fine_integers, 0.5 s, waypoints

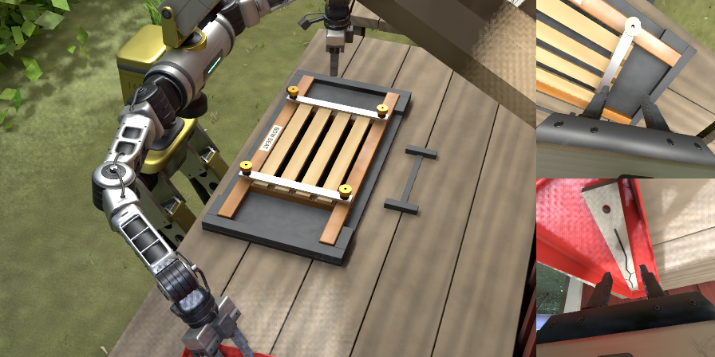R 468 -702 916, 57 -7 -82, 12 99 0, 48. L 367 205 1004, 0 0 -100, -27 96 0, 56. Base. Camera 838 -1475 2130, -28 70 -66, 93 36 -1
46786,-70194,91571,1521,25234,-462,4796,36709,20486,100356,4320,-31103,33,5609,0,0,0

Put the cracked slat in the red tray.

41795,-64262,97631,1525,25243,-464,4796,36677,20505,100371,4319,-31106,37,5609,2,0,-1
